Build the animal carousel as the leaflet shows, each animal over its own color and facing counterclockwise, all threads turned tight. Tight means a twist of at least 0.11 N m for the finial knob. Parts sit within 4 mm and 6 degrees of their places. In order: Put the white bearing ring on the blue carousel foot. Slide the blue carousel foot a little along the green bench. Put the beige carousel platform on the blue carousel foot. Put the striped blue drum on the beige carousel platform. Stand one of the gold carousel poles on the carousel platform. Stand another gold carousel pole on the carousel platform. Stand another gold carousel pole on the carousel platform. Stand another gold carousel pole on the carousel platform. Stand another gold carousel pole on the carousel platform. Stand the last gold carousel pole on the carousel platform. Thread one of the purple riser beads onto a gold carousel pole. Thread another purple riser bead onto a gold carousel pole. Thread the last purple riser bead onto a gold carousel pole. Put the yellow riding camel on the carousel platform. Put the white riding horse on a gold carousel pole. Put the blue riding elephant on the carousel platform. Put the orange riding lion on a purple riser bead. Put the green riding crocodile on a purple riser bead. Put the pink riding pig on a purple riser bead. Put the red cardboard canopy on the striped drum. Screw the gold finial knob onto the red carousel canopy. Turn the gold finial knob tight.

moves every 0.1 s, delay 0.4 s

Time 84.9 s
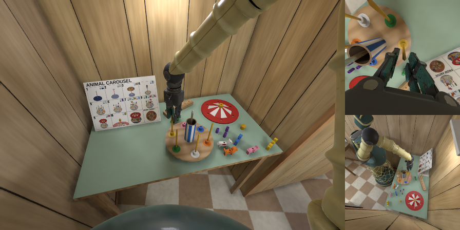C543 R500616380500600500415500553026e559475317 E503543

R499502557e496527530
R499508560e493532534
R500512559e491533534
R500514559e490537534
R500516558e489539533
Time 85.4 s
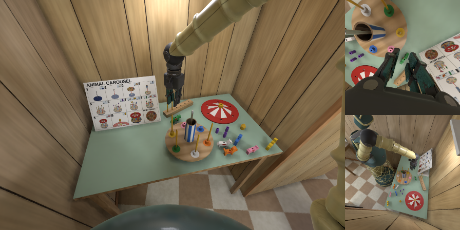C543 R500604395500600500415500553026e563475318 E503543

R500517556e488541531
R500518551e487539527
R500517537e489532521
R499514522e493521513
R499508510
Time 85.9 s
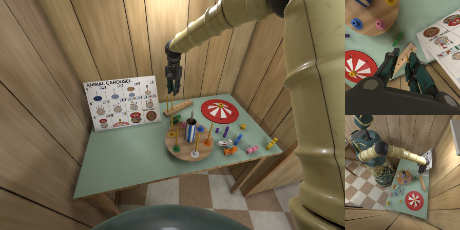C543 R499610426500600499415501553026e559495336 E503543

hold
hold
hold
R499509499
R499519499
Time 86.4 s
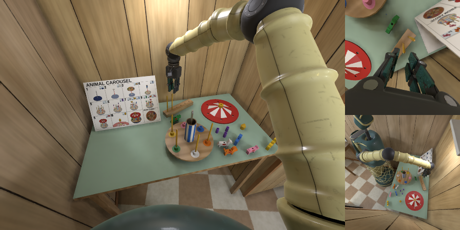C543 R499617441500600499415500553026e554509346 E503543

R499527499
R500530500
R500526499
R500517499
R499508500
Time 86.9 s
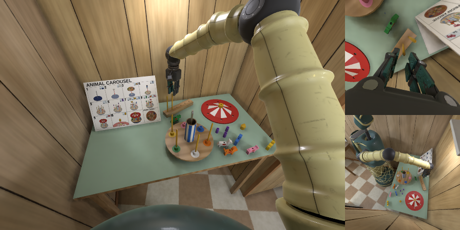C543 R499622440500600500415500553026e554511347 E503543

hold
hold
R500499499500500500474
hold
hold
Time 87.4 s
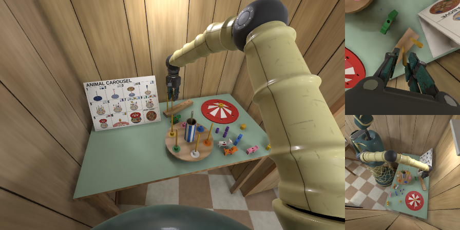C543 R499632440500600500415500553026e552516349 E503543

hold
hold
hold
R500489500e504496498
R500476500e505489494
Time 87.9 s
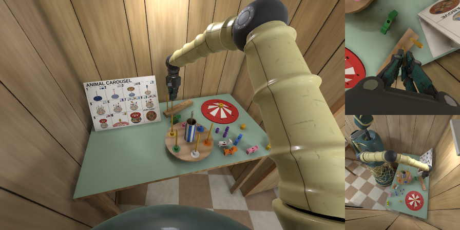C543 R499632440500600500415500553007e552516349 E503543

R502459497e506479489
R506449493e509471484
R514447483e517463477
R522453472e525459472
R531468462e532460469
R537482455e536463468
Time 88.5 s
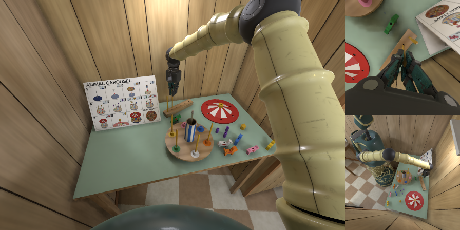C543 R499619439500600500415500553007e554511347 E503543

R540496452e537469468
R541503451e536474469
R541509451e535478471
R540511451e533481472
R538514453e530485473
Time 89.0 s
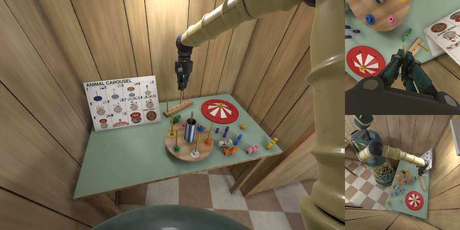C543 R514602422500600501415499553007e568490332 E503543

R535515457
R526514469
R516512481
R507509491
hold
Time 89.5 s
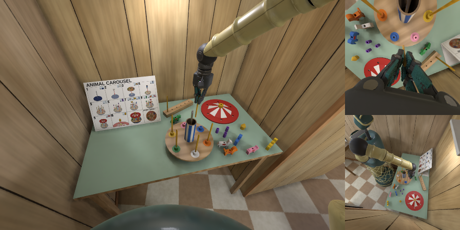C543 R536607397500600501415499553007e586478316 E503543

hold
hold
R499501500
R499503500
R500505499
R500506499
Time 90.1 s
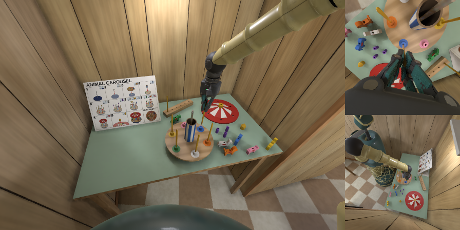C543 R542611390500600500415500553007e591476311 E503543

R499506499
R499506500
R500505500
R500505500
R500505499
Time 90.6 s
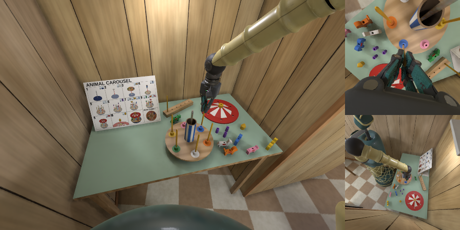C543 R542613390500600500415500553007e591476312 E503543

R500506499
R500505500
R500505500e502504504
R500505500
R500506500
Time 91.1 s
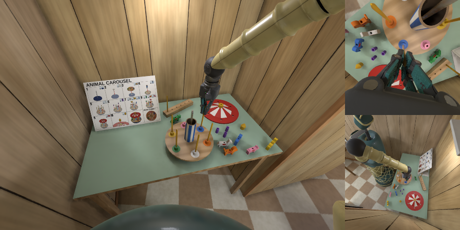C543 R542616390500600500415500553007e590477314 E503543

R499506500
R499506500
R500506500
R500505500500500500519
hold
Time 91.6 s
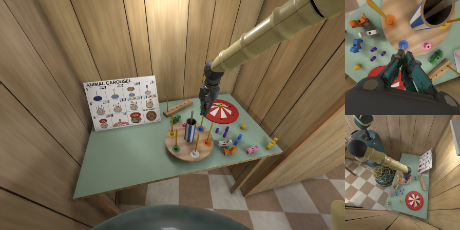C543 R542619390500600500415500553007e590479316 E503543

hold
hold
hold
hold
R500491499
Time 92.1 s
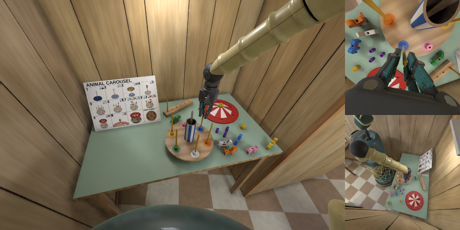C543 R542622390500600500415500553026e589480317 E503543

R500479499
R499465500e509488483
R497456502e509487480
R490457509e501490486
R480466517
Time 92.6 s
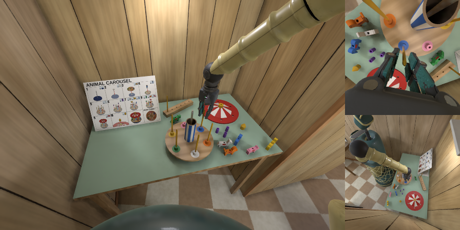C543 R542621389500600500415500553026e589479316 E503543

R468481529
R460495536
R458506538e467519533
R459511538e468523534
R458515538e466526535
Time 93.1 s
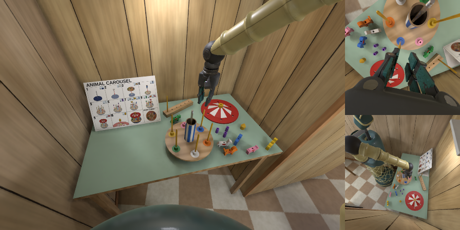C543 R538600393500600500415500553026e590474310 E503543

R458518538e465527533
R458519537e465530532
R459520536e465532529
R461521535e466533527
R465521531e470532523
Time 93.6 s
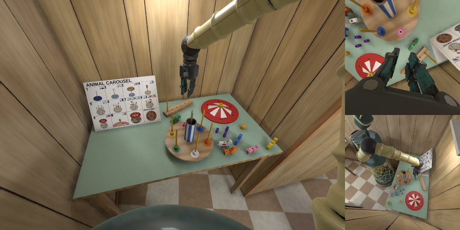C543 R516603412500600499415501553026e572484326 E503543

R476518522
R485515513
R494508506
hold
hold
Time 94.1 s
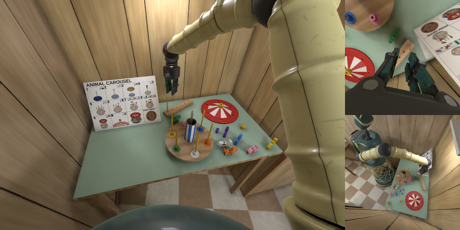C543 R495613431500600499415501553026e554501341 E503543

hold
R500509500
R500519501
R500528501
R500530500
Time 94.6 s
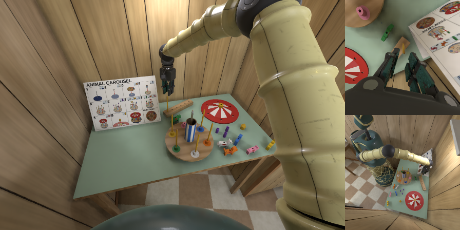C543 R491617434500600500415500553026e550506344 E503543

R500525499e500513507
R500516500
R500508500
hold
hold
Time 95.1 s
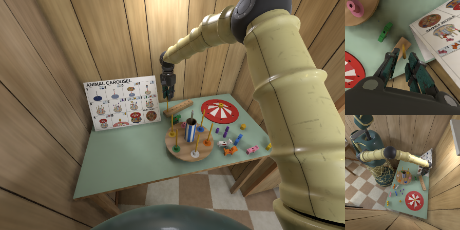C543 R491627434500600500415500553026e548511346 E503543

R500499500500500500474
R500500500
hold
hold
hold
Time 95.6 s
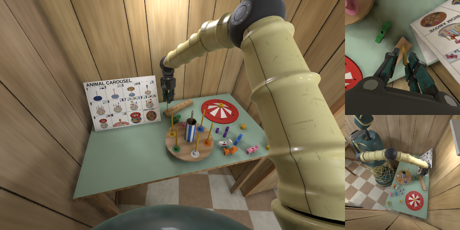C543 R491632434500600500415500553026e549513348 E503543

hold
R500490500
R500477500
R501460498
R503451495e509474485
R508447488e515467480
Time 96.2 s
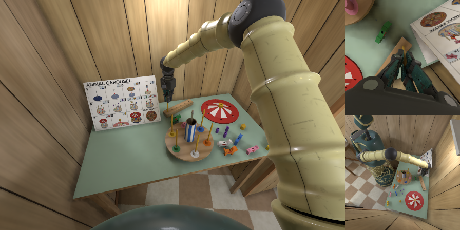C543 R491632434500600500415500553007e549513348 E503543

R515451478e520463475
R523466466e526462471
R529483457e530465470
R533499453e531470472
R533509452e529475474
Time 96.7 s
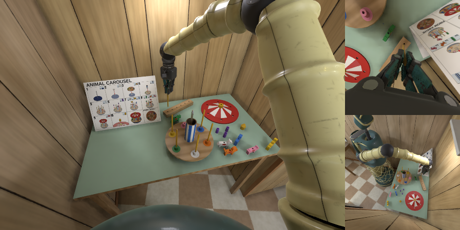C543 R493612432500600500415500553007e552501341 E503543

R532516453e526480477
R529517458e522485481
R521517469e515492489
R512514482
R505509492
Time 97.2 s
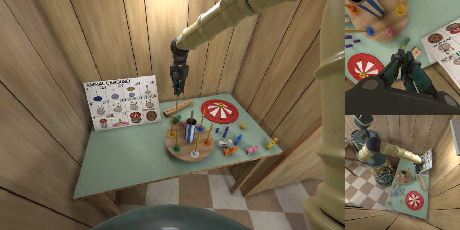C543 R508604411500600501415499553007e567483326 E503543

hold
R500500500
R500500500
R500501500
R500502500
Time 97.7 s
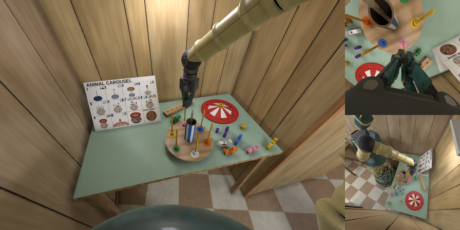C543 R518611396500600500415500553007e574479320 E503543

R500504501
R500506501
R500506501
R500505501
R500505500
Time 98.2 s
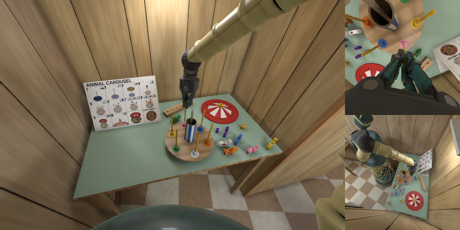C543 R518612397500600500415500553007e574479320 E503543

R499506500
R499506500
R500505500
R500505499
R500505499
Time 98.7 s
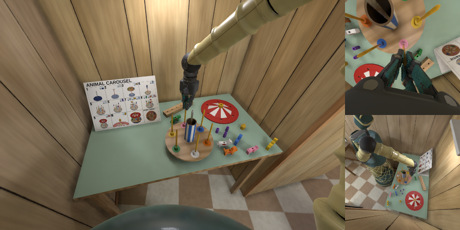C543 R519615397500600500415500553007e574480322 E503543

R500506500
R500506500
R500506500
R500505500
R500505500
